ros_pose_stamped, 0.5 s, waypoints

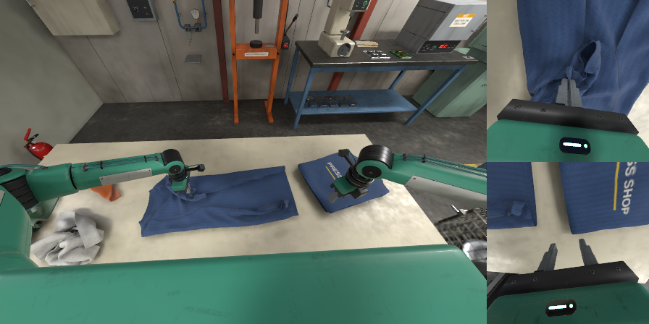R 380 -364 953, 0 0 -100, 29 -96 0, 45. L 503 232 834, 0 -1 -100, -100 0 0, 3. Base. Head -3 52. Camera 130 -5 1499, 62 -3 -79, -5 -100 0
right_pose: {position: {x: 0.3803, y: -0.3643, z: 0.9525}, orientation: {x: 0.989, y: 0.145, z: 0.001, w: 0.001}}
right_gripper: {position: 0.0454}
left_pose: {position: {x: 0.5031, y: 0.2316, z: 0.8343}, orientation: {x: 0.707, y: -0.708, z: 0.000, w: 0.004}}
left_gripper: {position: 0.0035}
base: {forward: 0.0000, left: 0.0000, turn_left: 0.000}
head: {pan: -0.050, tilt: 0.900}

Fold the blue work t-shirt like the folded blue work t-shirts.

right_pose: {position: {x: 0.3803, y: -0.3642, z: 0.9525}, orientation: {x: 0.989, y: 0.145, z: 0.001, w: 0.001}}
left_pose: {position: {x: 0.4951, y: 0.2350, z: 0.8663}, orientation: {x: 0.706, y: -0.707, z: 0.028, w: -0.022}}
left_gripper: {position: 0.0037}
base: {forward: -0.0002, left: 0.0000, turn_left: 0.000}
head: {pan: -0.052, tilt: 0.899}
